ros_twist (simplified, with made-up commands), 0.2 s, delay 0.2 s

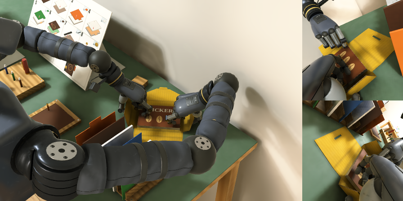R 573 -158 10, 10 21 -97, -75 66 7, 31, tips 15 15 107, 16 78 107, 6 44 74, -10 40 66, -22 39 60. L 494 -18 10, -4 -12 -99, -46 89 -9, 27, tips 17 -18 106, 16 -76 108, 6 -43 74, -10 -40 66, -22 -39 60. Camera -185 -735 1033, 52 50 -69, 68 -73 -1

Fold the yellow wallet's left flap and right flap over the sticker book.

right_twist: {linear: {x: -0.006, y: 0.020, z: 0.000}, angular: {x: -0.07, y: -0.07, z: 0.09}}
right_gripper: {position: 0.030}
right_thumb: {thumb_x: 0.000, thumb_y: 0.000, thumb_z: 0.000}
right_index: {index_x: 0.000, index_y: 0.000, index_z: 0.000}
right_middle: {middle_x: 0.000, middle_y: 0.000, middle_z: 0.000}
right_ring: {ring_x: 0.000, ring_y: 0.000, ring_z: 0.000}
right_little: {little_x: 0.000, little_y: 0.000, little_z: 0.000}
left_twist: {linear: {x: 0.004, y: -0.025, z: 0.000}, angular: {x: 0.00, y: 0.00, z: 0.07}}
left_gripper: {position: 0.026}
left_thumb: {thumb_x: 0.000, thumb_y: 0.000, thumb_z: 0.000}
left_index: {index_x: 0.000, index_y: 0.000, index_z: 0.000}
left_middle: {middle_x: 0.000, middle_y: 0.000, middle_z: 0.000}
left_ring: {ring_x: 0.000, ring_y: 0.000, ring_z: 0.000}
left_little: {little_x: 0.000, little_y: 0.000, little_z: 0.000}
